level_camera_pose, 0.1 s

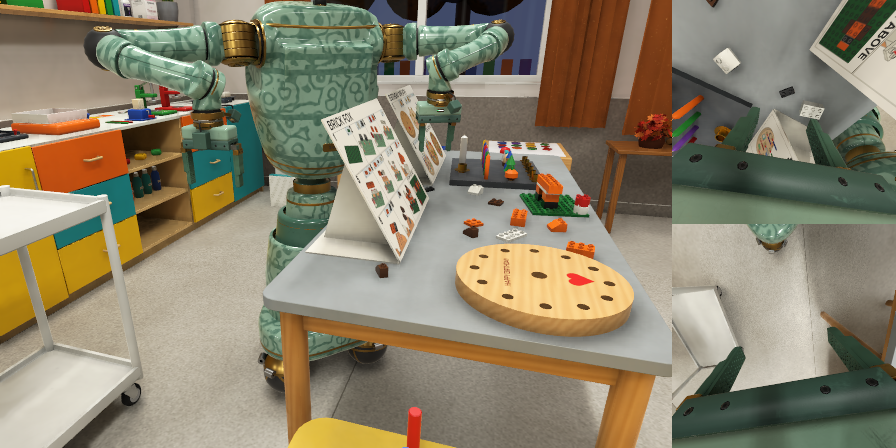R -278 259 986, 0 100 1, 96 0 -26, 110. L 270 238 1235, 0 99 17, -100 0 -1, 63. Base. Camera 1110, -1 35 94, 100 1 0
R430565497500600501596500474110 L567559559500599517400500499063 B500500500

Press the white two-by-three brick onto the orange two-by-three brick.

R431565497 L556560566499598520400500495063
